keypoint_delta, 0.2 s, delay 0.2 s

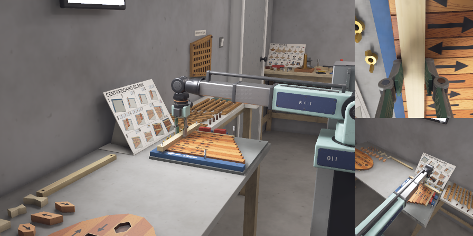R 16 520 1685, 0 100 0, 90 0 -43, 27. Base. Camera 1440, 0 26 97, 100 0 0

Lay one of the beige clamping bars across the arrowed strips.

R500501500486499506513499493 B500500500
